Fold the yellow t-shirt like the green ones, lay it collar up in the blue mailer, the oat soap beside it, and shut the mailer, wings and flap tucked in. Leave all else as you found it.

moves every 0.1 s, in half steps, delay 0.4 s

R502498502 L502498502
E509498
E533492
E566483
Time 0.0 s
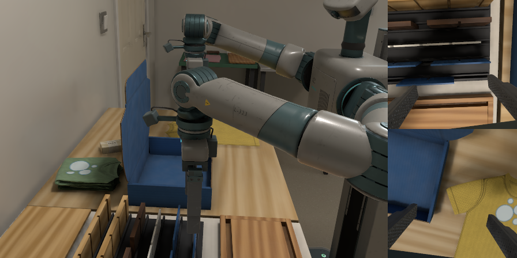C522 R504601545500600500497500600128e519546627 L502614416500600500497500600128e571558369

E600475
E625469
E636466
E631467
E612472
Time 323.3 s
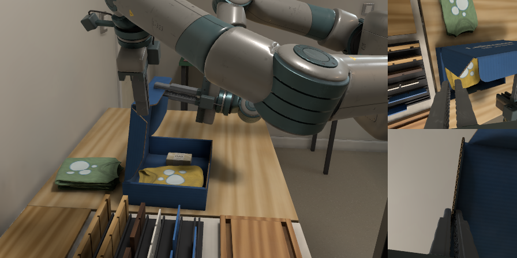C522 R476570499403487518486599501007e532512539 L474568445503592539507461592010e536532369

R510488503498494476500e523432510
R512488505498492472526e524432530
R515490507498492468500
R517490509498492466500
R521488513496490466500
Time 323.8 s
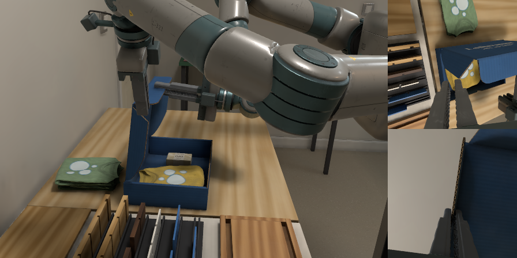C522 R476569499402492516492600500008e534506537 L474568445503592539507461592010e536532369

R527488516496488466500
R533488520494488466500
R536488522494488466500
R534488524494488466500
R532490530494486466497e543468609
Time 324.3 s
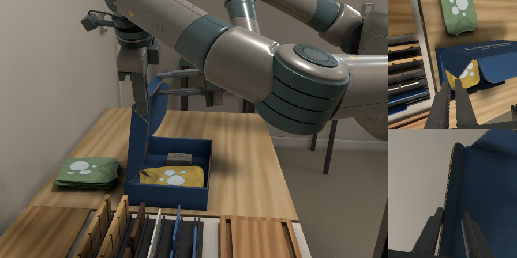C522 R478567500402514511514599499034e539492546 L474568445503592539507461592010e536532369

R527498546492486468500e538504648
R523508567488484471497e540532676
R518516583486482473500e547558695 L498504502
R516520589486482473497e561562690 L496512502
R516520589486482473500e572572682 L494518500
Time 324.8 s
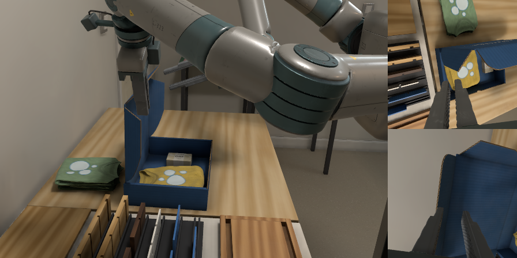C522 R485565505407537502537593497031e547481564 L474568445503592539507461592010e536532369

R516520589486482473497e582578669 L494520498500500500503
R514518587486482473500e589574652 L492520497500500500503
R514520589486482473497e591570632 L492520499500500500497
R514518587486484475500e592554608 L492520499
R510520582486484475497e582546587 L492520499500500500497
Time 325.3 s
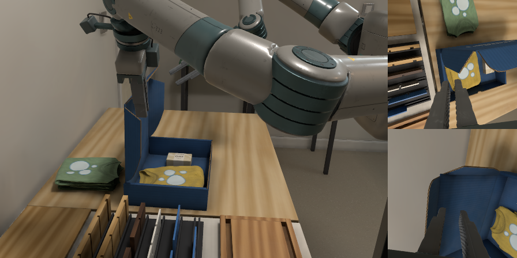C522 R488568520417555488555583495025e558490601 L473570445503592539507461592010e536533369

R492520567486486477500e554544558 L492520497
R471522548487488481497e524542534 L492520497500500500505
R456524537489492483500e501532514 L492520497
R450526531491492485497e488520499 L492522497
R454522529491494487500 L492520497
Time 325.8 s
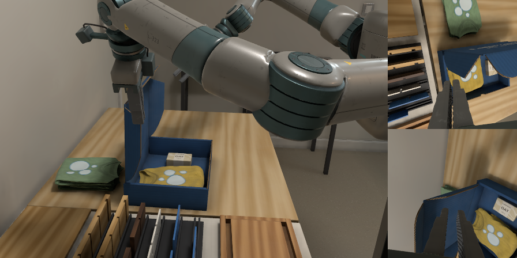C522 R491573538431567473571571496016e576503627 L471574445503592539507461592004e536535370

R460520525491494489497 L494516496
R469514520493496490500 L498510498
R479508513495498492503 L500506498
R490504507
hold
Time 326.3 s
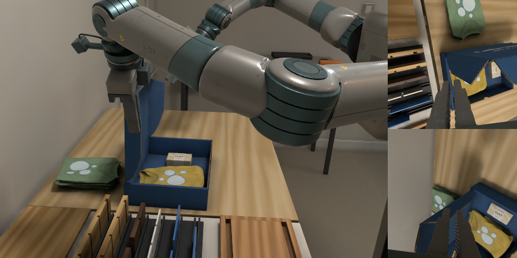C522 R483578546443573463580560495010e579509632 L469579444503592539507461592007e535537371

hold
L502498500
hold
hold
hold
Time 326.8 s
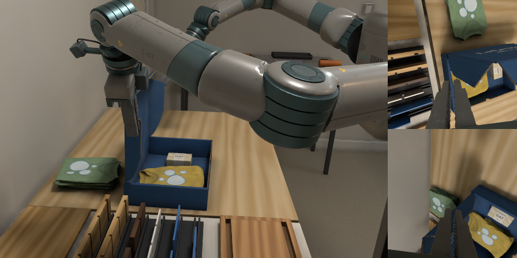C522 R478580549447574459583556495005e577511631 L468580444503592539507461592007e535538371

hold
hold
hold
R502498496
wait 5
R502500496 L502500502
R502502494 L502500506502500502500
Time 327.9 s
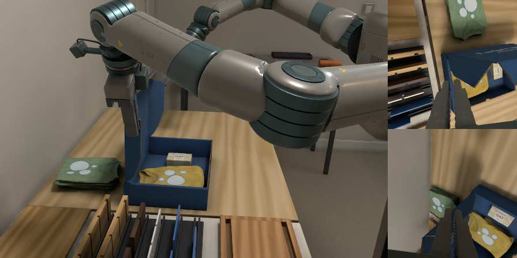C522 R478581549447574459583556495005e577510631 L468580444503592539507461592007e535538371

R499504490 L501502510504500502500
R499504488 L501502510506502500500
R499504486500502500500 L501502512506502500500
R499504486 L501502512506502500500
R499506486 L501502512506502500500
R497506486500502502500 L501502512506502500500
R497504486 L501502512506502500500
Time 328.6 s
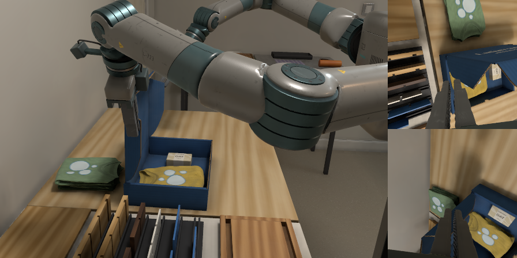C522 R478581548447574459583556495005e575511630 L468581446503592540507460591007e535539371

R497504486500502500500 L501502512
R499504486500502500500e483492485 L501502512506502500500
R499504486 L501502512
R499504486500502500500 L503502512506502500500
R501502486500502500500 L503502514
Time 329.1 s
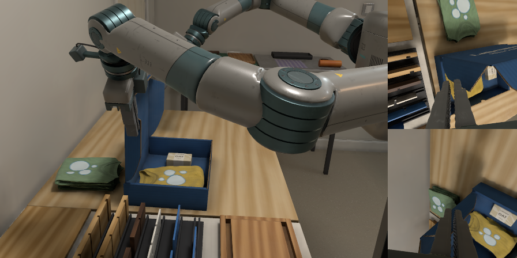C522 R477583545446574460582556494005e573510628 L468582448504590544509456589007e534540372

R503502486 L505500514
R505500486 L507498516
R505498486 L509498515
R505498484 L509498515
R505498484 L507498516
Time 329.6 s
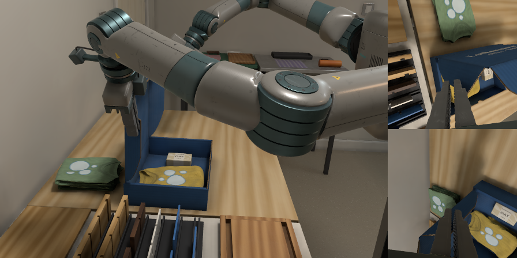C522 R476584542446574461582556492005e571509626 L468583451505588547510453588007e534542373

R503498484 L507498516
R503498484 L507498516
R503498484 L507500516
R503498484 L507500514
R503498484 L507500514
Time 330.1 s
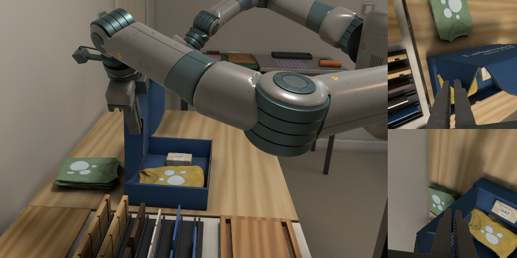C522 R476584539446574461582556492005e569509625 L469583454505588547510453588007e533542374

R503498484 L505498514
R503498484 L505498516
R503498486 L505498514
R501498490 L505498514
R502498494
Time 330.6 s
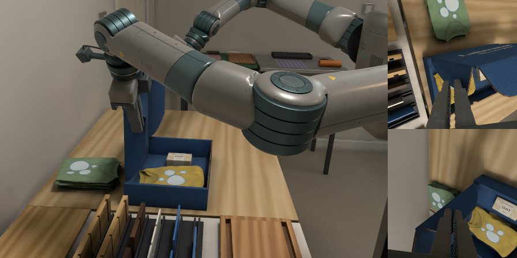C522 R477584537446574461582556492005e568508623 L470583456505588547510453588007e533542375

R502498496
hold
hold
R504498498 L506500502e498494502
R508500497e498498496 L510500501e500498500
